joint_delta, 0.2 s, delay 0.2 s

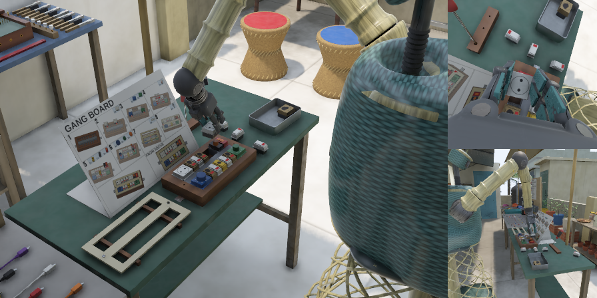R joints 133 7 30 113 -64 -64 -18, 642 -142 940, -2 -51 -86, -100 3 1, 40. Torso joints 641. Base. Camera -111 1146 1905, 39 -71 -59, -88 -47 -2

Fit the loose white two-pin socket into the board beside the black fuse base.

R469454508473542497560491 B500500500
